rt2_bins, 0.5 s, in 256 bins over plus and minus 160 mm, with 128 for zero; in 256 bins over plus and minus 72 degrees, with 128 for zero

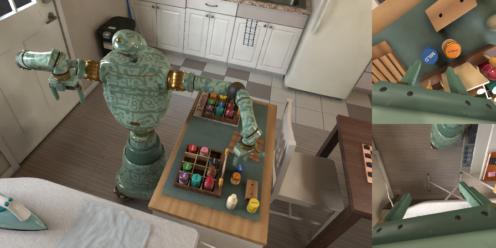R 331 -245 337, 0 0 -100, 0 100 0, 110. L 396 603 115, 0 -2 -100, 63 -78 2, 59. Base. Camera 1227 354 1149, -71 -3 -70, -11 99 6

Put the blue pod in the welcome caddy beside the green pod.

0 128 128 128 128 128 128 0 126 132 110 128 128 127 119 128 128 128
